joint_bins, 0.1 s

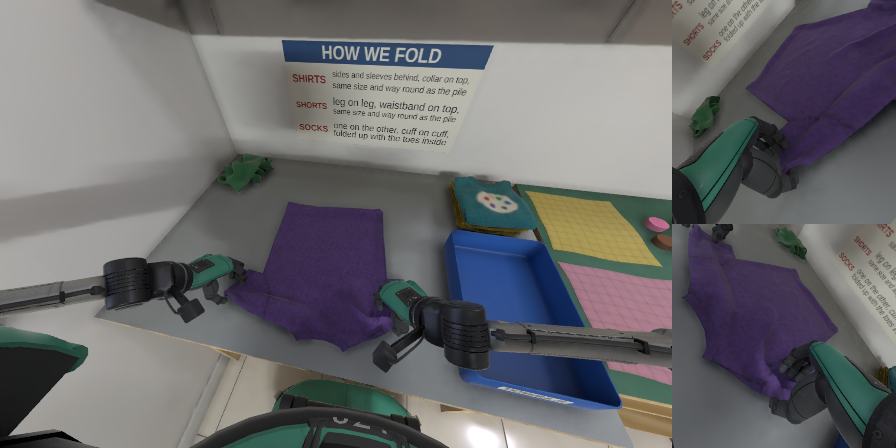R joints 71 56 -106 139 18 -63 70, 308 -69 25, -3 -3 -100, 86 51 -4, 39, tips 15 20 124, 21 74 125, 4 73 125, -12 73 122, -28 76 109. L joints 52 101 -89 136 30 -26 49, 319 304 22, -3 1 -100, -94 33 3, 38, tips 15 -20 125, 21 -73 125, 4 -74 126, -12 -74 122, -27 -76 110. Torso joints 259. Base. Head 9 43. Camera 128 13 528, 64 11 -76, 15 -99 -2

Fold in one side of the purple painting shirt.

132 131 129 131 136 130 122 104 128 128 128 128 128 128 128 128 128 128 128 128 128 128 128 126 132 133 132 139 126 118 102 128 128 128 128 128 128 128 128 128 128 128 128 128 128 128 128 128 128 128 128 128
